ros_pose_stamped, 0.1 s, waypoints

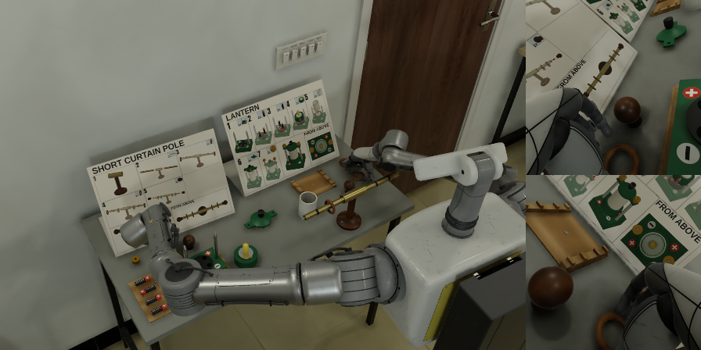R 712 -254 5, 0 0 -100, 90 43 0, 29, tips 14 18 122, 17 81 124, 7 47 80, -11 43 71. L 665 481 25, -8 -9 -99, -75 66 0, 38, tips 13 -13 128, 16 -89 129, 7 -47 80, -11 -44 71. Base. Camera -489 763 1441, 65 -34 -68, -45 -89 1
right_pose: {position: {x: 0.7124, y: -0.2542, z: 0.0046}, orientation: {x: 0.533, y: 0.846, z: -0.002, w: 0.001}}
right_gripper: {position: 0.0295}
right_thumb: {thumb_x: 0.0144, thumb_y: 0.0181, thumb_z: 0.1221}
right_index: {index_x: 0.0165, index_y: 0.0807, index_z: 0.1237}
right_middle: {middle_x: 0.0066, middle_y: 0.0469, middle_z: 0.0802}
right_ring: {ring_x: -0.0107, ring_y: 0.0432, ring_z: 0.0713}
left_pose: {position: {x: 0.6654, y: 0.4809, z: 0.0247}, orientation: {x: 0.411, y: -0.910, z: 0.024, w: 0.055}}
left_gripper: {position: 0.0384}
left_thumb: {thumb_x: 0.0130, thumb_y: -0.0132, thumb_z: 0.1283}
left_index: {index_x: 0.0159, index_y: -0.0885, index_z: 0.1294}
left_middle: {middle_x: 0.0068, middle_y: -0.0471, middle_z: 0.0802}
left_ring: {ring_x: -0.0108, ring_y: -0.0436, ring_z: 0.0713}
base: {forward: 0.0000, left: 0.0000, turn_left: 0.000}

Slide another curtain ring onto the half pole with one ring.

right_pose: {position: {x: 0.7121, y: -0.2544, z: 0.0043}, orientation: {x: 0.539, y: 0.843, z: -0.001, w: -0.001}}
right_gripper: {position: 0.0275}
right_thumb: {thumb_x: 0.0144, thumb_y: 0.0201, thumb_z: 0.1236}
right_index: {index_x: 0.0164, index_y: 0.0794, index_z: 0.1236}
right_middle: {middle_x: 0.0066, middle_y: 0.0469, middle_z: 0.0803}
right_ring: {ring_x: -0.0107, ring_y: 0.0432, ring_z: 0.0714}
left_pose: {position: {x: 0.6641, y: 0.4800, z: 0.0139}, orientation: {x: 0.411, y: -0.910, z: 0.027, w: 0.055}}
left_gripper: {position: 0.0397}
left_thumb: {thumb_x: 0.0129, thumb_y: -0.0125, thumb_z: 0.1285}
left_index: {index_x: 0.0160, index_y: -0.0884, index_z: 0.1292}
left_middle: {middle_x: 0.0068, middle_y: -0.0478, middle_z: 0.0801}
left_ring: {ring_x: -0.0108, ring_y: -0.0429, ring_z: 0.0711}
base: {forward: 0.0002, left: 0.0005, turn_left: 0.000}
